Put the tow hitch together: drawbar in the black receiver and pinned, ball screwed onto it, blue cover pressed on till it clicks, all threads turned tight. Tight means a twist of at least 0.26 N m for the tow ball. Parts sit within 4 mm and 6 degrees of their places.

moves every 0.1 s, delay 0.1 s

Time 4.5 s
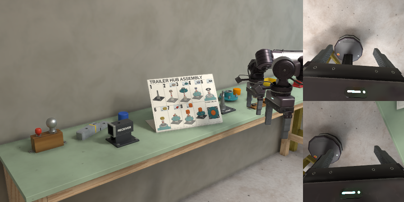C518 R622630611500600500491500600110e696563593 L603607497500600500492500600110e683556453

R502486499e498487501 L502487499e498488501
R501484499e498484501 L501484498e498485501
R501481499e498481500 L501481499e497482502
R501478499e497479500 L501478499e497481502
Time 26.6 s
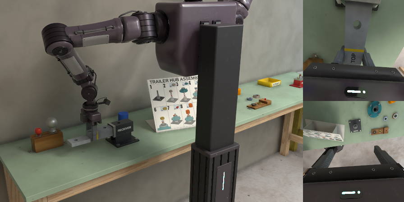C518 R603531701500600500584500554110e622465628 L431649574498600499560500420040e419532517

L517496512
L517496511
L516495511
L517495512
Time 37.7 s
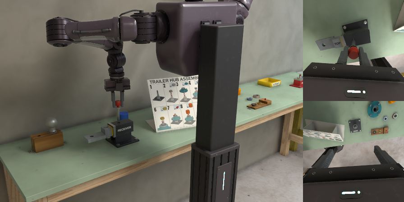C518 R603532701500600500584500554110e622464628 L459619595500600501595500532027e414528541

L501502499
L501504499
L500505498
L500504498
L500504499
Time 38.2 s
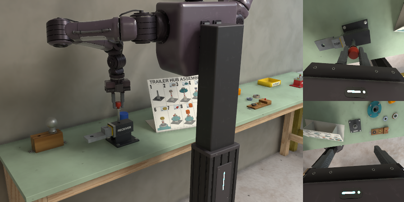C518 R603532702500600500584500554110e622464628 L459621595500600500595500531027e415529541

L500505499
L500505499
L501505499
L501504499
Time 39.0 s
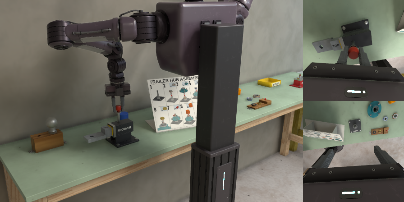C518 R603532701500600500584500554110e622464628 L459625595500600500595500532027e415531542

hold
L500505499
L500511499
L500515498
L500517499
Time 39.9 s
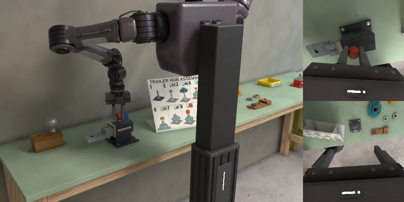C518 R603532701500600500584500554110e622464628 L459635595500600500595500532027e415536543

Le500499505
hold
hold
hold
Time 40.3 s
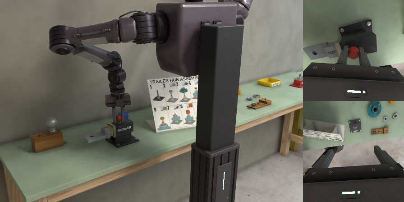C518 R603532701500600500584500554110e621465628 L459638595500600500595500532027e415536544

L500500498500500500525
hold
hold
hold
hold
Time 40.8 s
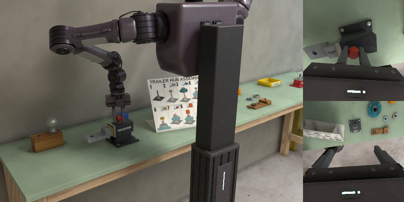C518 R603532701500600500584500554110e621465628 L459638595500600500595500532034e415536544

hold
hold
hold
L501491499
L500481499500500500526
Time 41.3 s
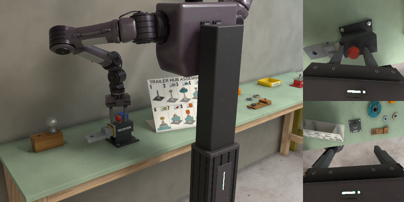C518 R603532701500600500584500554110e621465628 L459638595500600500595500532052e415536544

L496473497500498500500
L491469492500497500500
L476473487500495500500
L461481483500494500500
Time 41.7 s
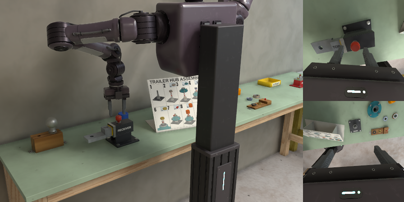C518 R603532702500600500584500554110e621465628 L457627593500600500594500534052e415531539

L451489484500493500500
L447494486500493500500
L446497490500493500500
L446500492500493500500
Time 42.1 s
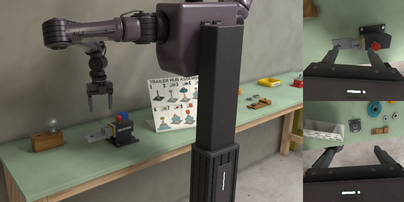C518 R603531701500600500584500554110e621465628 L440621588500600500591500542078e418528520

L447501494500493500500
L447501495499493501500
L446502496500493501500e496498508
L446502498500494500500e495497512
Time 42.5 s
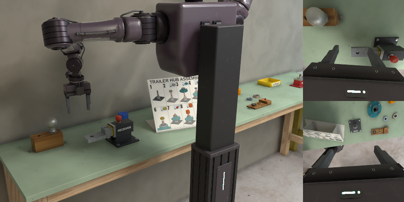C518 R603532701500600500584500554110e621465628 L416621585501600500586499552078e419528516

L448503499500494501500e494499517
L452504499500494501500e494500519
L464505500500495501500
L478504500500496501500
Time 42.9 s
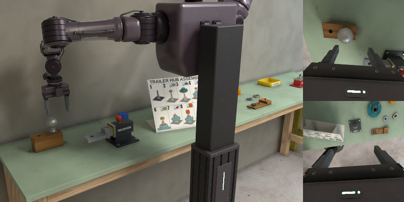C518 R603531701500600500584500554110e622465628 L392623585501600500580500560078e417527522

L490502499
L498500499
hold
hold
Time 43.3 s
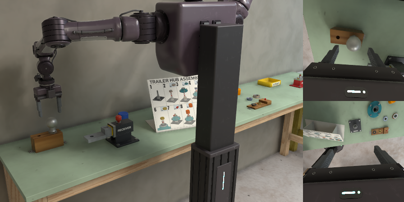C518 R603531701500600500584500554110e622465628 L383624585500600500577500563078e417527525

hold
hold
L502499499
hold
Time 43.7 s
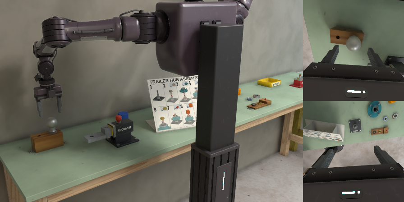C518 R603531701500600500584500554110e622465628 L383624585500600500577500563078e417527525

L502499499
hold
hold
hold
L501508500
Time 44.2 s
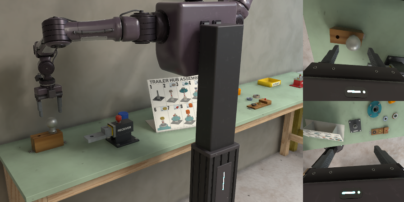C518 R603531701500600500584500554110e622464628 L383624585500600500577500563078e417527525

L501518499
L501528499
L500535499500500500460
L500529499500500500460
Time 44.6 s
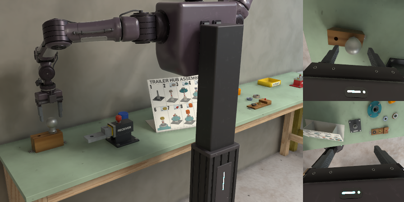C518 R603531701500600500584500554110e622464628 L383630585500600500577500563078e416529527

L501518499501500500460
L501507500
L501501499
L501499499500500500460
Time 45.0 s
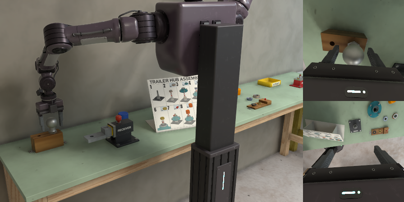C518 R603531701500600500584500554110e622464628 L383642585500600500577500563077e416532530

L501499499500500500460
L501499499500500500490
L501499499500500500490
L501499499500500500490
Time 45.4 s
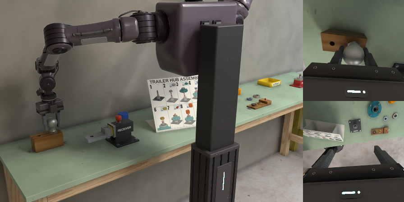C518 R603531701500600500584500554110e622464628 L383642585500600500577500563050e416532530

hold
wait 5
L501492500
L502485499
L506480499500498500500
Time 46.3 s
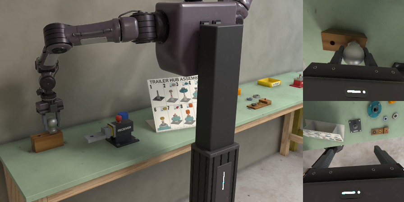C518 R603531701500600500584500554110e622465628 L383640585501600500577500563050e416532530

L514479497500494500500
L528482494500489501500
L541487491500485501500
L548492489500484500500
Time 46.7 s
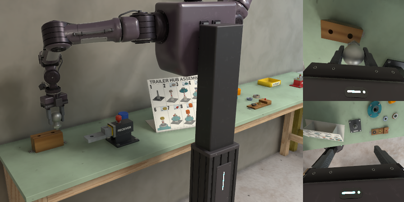C518 R602531701500600500584500554110e622464628 L391633583500600500569500572050e417530523

L550494488500483499500
L550495489500482499500
L549497489500482500500
L548499489500483500500
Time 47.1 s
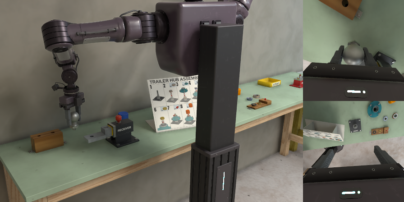C518 R603531701500600500584500554110e622464628 L410632578500600500550500586050e421529513

L544500489500484500500
L532503491500488500500
L519504495501493499500
L508502498501497499500
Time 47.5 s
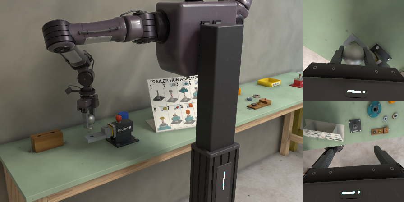C518 R603531701500600500584500554110e622464628 L428633574500600500529501596050e423529509

L502499499500499500500
hold
hold
hold
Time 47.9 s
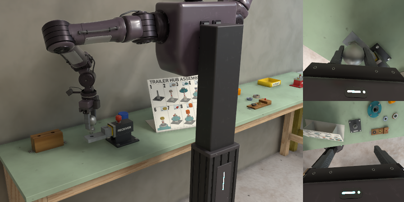C518 R603531701500600500584500554110e622464628 L430635573500600500526500597050e423529509

L502499500
L501502500
L501503499
L501503499
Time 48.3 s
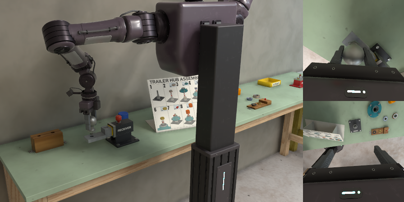C518 R603531701500600500584500554110e622464628 L430636573500600500526500597050e422529509

L501503500
L501502500
L502501499
L502501498
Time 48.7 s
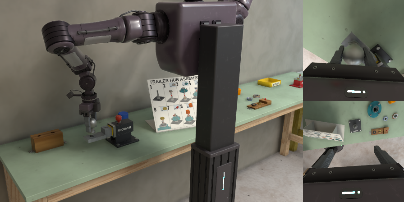C518 R603531701500600500584500554110e622464628 L430638574500600500526500596050e422530511

L501501499
L500500499
L501501500499500501500
L501503500
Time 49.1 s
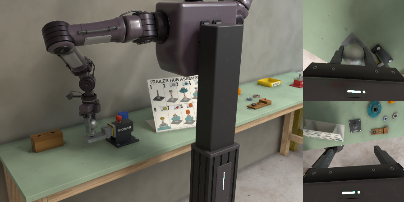C518 R603531701500600500584500554110e622464628 L431639573501600501526499596050e422530510

L501497500500500500500
L501497499499500501500
hold
hold
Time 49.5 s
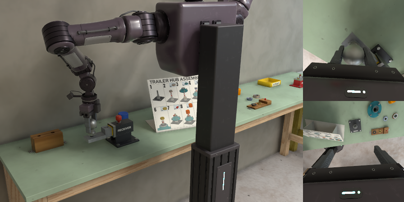C518 R603532701500600500584500554110e621465628 L431639573500600501526499596050e422530511

L501498499
hold
L501498499500505500500
L501498499499524500500
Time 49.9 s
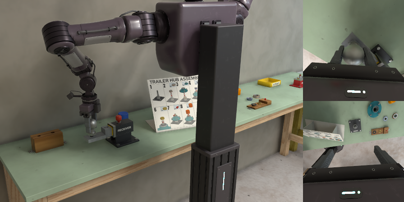C518 R603531701500600500584500554110e622464628 L431639573500600501527499596050e422530511

L501498499499543501500
L501498499499551501500
L501498499499553500500
L501498499500553500500
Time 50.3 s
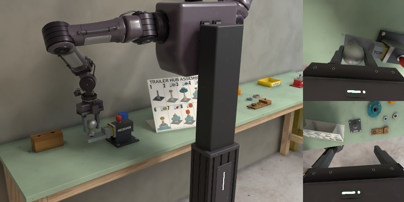C518 R603531701500600500584500554110e622464628 L431639573500600500580500561050e422530511

L501498499500553500500
L501498500500553501500
L501498500500552501500
L501498500500552501500
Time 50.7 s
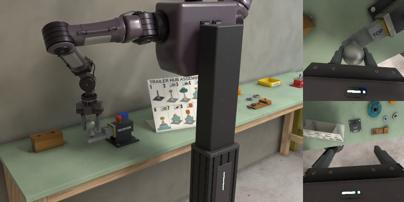C518 R603531701500600500584500554110e622464628 L430639573500600500599500484050e422530511

L501498499500553500500
L501498499500553500500
L501498499500552501500
L501498499500552501500
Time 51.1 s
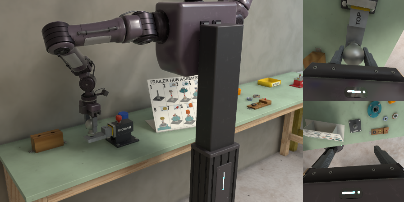C518 R603531701500600500584500554110e622464628 L430639573500600500557500418050e422530511

L501498499500553500500e497498504
L501498499500553500500
L501498500500553501500
L501498499500552500500
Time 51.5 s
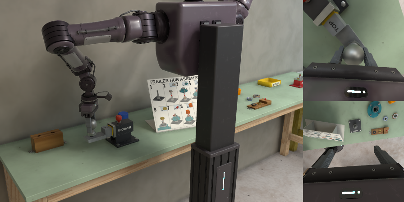C518 R603531701500600500584500554110e622464628 L430639573500600500480500402050e422530511

L501498499500552500500
L501498499500553500500
L501498499500553500500
L501498499500553500500
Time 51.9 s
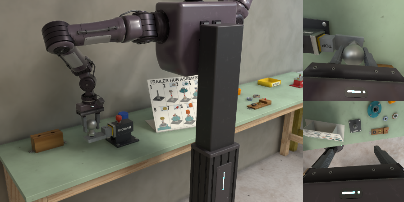C518 R603531701500600500584500554110e622464628 L430639573500600500415500447050e422530511

L501498499500552500500
L501498499500552500500
L501498499499553501500
L501498499499553501500
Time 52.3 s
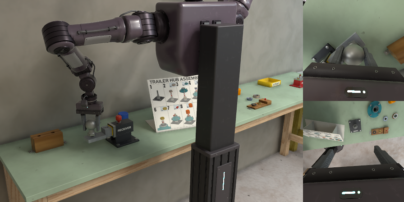C518 R603531701500600500584500554110e622464628 L430639573500600501403500524050e422530511

L501498499499553500500
L501498499500553500500
L501500499500548500513
L501500499499531500500e496499505
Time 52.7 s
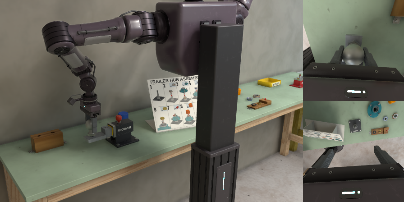C518 R603531701500600500584500554110e622464628 L431639573500600501450500587050e422530511

L501499499499514500500
hold
L501500499
hold
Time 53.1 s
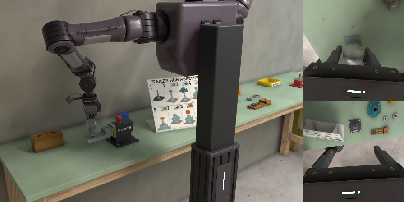C518 R603532701500600500584500554110e622464628 L431639573500600500469500595063e422529511

hold
hold
hold
L501499499500478500500
L501499500500455500500
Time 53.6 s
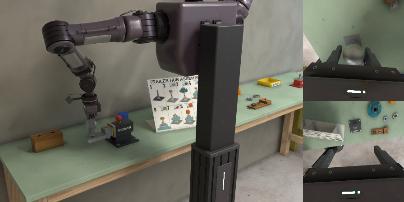C518 R603532701500600500584500554110e622464628 L431639573500600500464500593063e421530512

L500500500500448501500
L500500499500448501500
L500499499501447500500
L501500498501447500500
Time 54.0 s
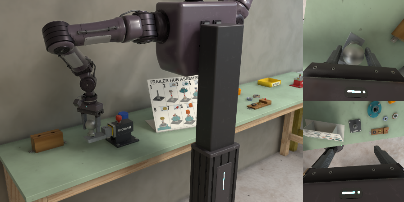C518 R603532701500600500584500554110e622464628 L430639574500600500409500541063e421530512

L501500499500447500500
L500499499500447500500
L500499499500448500500
L501499499500448500500
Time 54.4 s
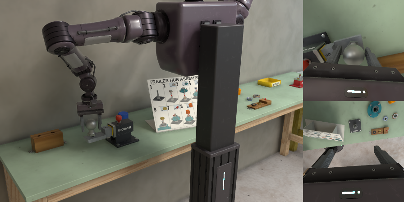C518 R603531701500600500584500554110e622464628 L430639573500600500408500462063e422530511

L501500499500447500500
L500500500500447500500
L500500499500447500500e497499504
L500499499500447500500
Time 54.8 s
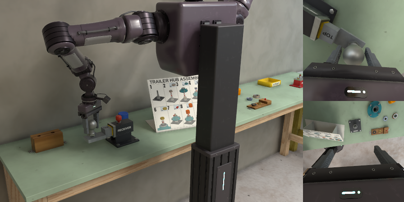C518 R603532701500600500584500554110e622464628 L431640573500600500455500411063e422530511

L500498500500448500500
L502500498500448500500
L501500499500447501500
L500500499500447500500
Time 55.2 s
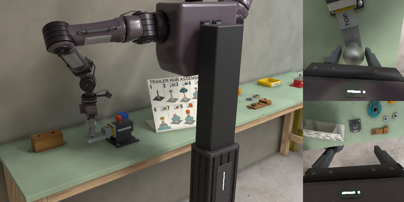C518 R603532701500600500584500554110e622464628 L431640573500600500542500409063e422530511

L500499500500447500500
L500499499500447500500
L501499499500448500500
L501500499500448500500
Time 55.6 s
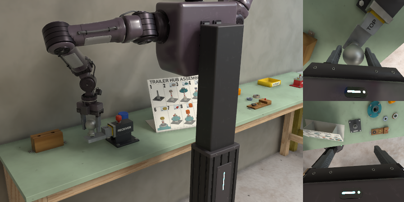C518 R603531701500600500584500554110e622464628 L430639573500600500595500469063e422530511

L500500499500447500500
L500499499500447500500
L501499499500448500500
L501500500500448500500
